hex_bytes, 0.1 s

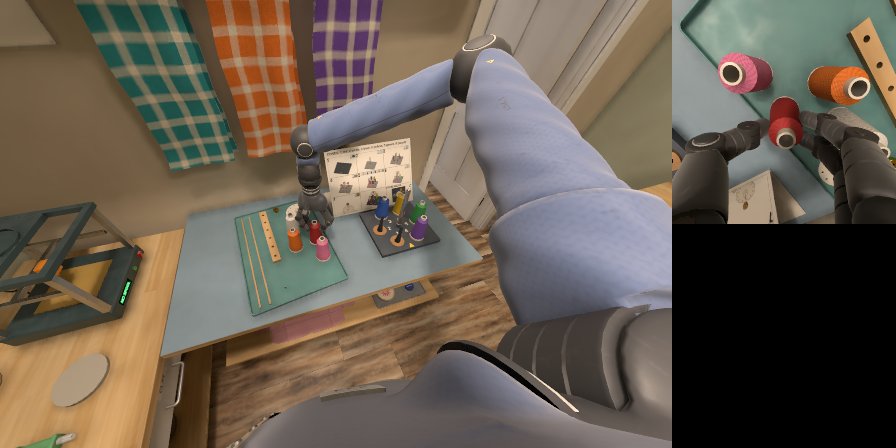R -84 662 604, 0 100 0, -95 0 31, 34, tips 0 -29 176, 15 28 178, -15 28 178. Base. Camera 761, 0 73 68, 100 0 0

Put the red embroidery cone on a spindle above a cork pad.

7E6782723800800800DF38008118018008008008007F17FE800800800
